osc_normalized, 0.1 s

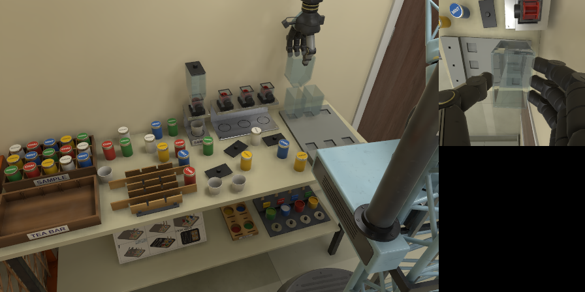R 759 36 343, 0 -1 -100, 100 5 0, 53, tips 0 -39 176, 30 37 178, 0 37 178, -30 37 178. Base. Camera -402 600 962, 73 -15 -66, -19 -98 1

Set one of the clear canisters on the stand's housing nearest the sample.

[0.007, 0.157, 0.026, 0.003, 0.001, 0.191, 0.49, 0.000, 0.000, 0.000, 0.000, 0.000, 0.000, 0.000, 0.000, 0.000, 0.000, 0.000, 0.000, 0.000, 0.000, 0.000]
